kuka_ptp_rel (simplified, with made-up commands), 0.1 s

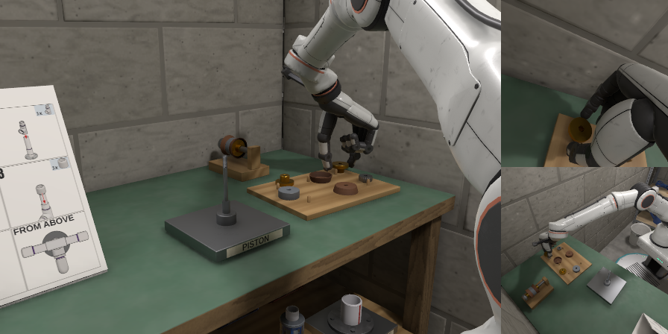R joints 12 53 56 -58 68 75, 820 -277 799, 14 2 -99, 9 -100 0, 27, tips 22 33 176, 22 100 178, 9 62 105, -14 57 94, -31 55 85. Torso joints 385. Base. Camera -91 280 1095, 90 -32 -28, -34 -94 -1

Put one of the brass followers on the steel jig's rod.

PTP_REL {A1 0.02, A2 -0.05, A3 0.18, A4 -0.01, A5 -0.13, A6 0.13}
GRIP(19.7)
SET_thumb({thumb_x 0.1, thumb_y 1.4, thumb_z 0.0})
SET_index({index_x 0.1, index_y -2.3, index_z 0.1})
